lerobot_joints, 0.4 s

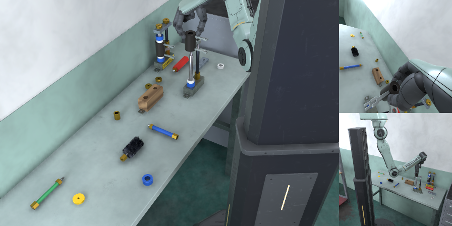R joints -12 12 112 39 -110 -60, 477 211 282, 0 0 -100, 1 100 0, 34, tips 20 30 148, 30 84 150, 9 83 149, -14 52 68. Torso joints 831. Base. Camera -738 289 952, 75 1 -66, -1 -100 -3
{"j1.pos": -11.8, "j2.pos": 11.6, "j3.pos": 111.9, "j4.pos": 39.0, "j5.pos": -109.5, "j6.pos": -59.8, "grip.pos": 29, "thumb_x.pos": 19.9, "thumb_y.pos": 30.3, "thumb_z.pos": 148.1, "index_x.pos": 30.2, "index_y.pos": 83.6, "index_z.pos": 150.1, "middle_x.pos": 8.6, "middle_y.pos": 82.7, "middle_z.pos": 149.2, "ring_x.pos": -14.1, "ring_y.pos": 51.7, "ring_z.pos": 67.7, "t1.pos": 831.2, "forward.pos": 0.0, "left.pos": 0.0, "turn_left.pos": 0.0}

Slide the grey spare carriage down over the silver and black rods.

{"j1.pos": -11.7, "j2.pos": 11.0, "j3.pos": 109.2, "j4.pos": 38.0, "j5.pos": -107.9, "j6.pos": -63.5, "grip.pos": 16, "thumb_x.pos": 22.7, "thumb_y.pos": 59.9, "thumb_z.pos": 138.9, "index_x.pos": 28.0, "index_y.pos": 65.6, "index_z.pos": 145.1, "middle_x.pos": 8.2, "middle_y.pos": 69.7, "middle_z.pos": 144.3, "ring_x.pos": -14.2, "ring_y.pos": 51.7, "ring_z.pos": 67.7, "t1.pos": 831.4, "forward.pos": 0.2, "left.pos": 0.0, "turn_left.pos": 0.0}
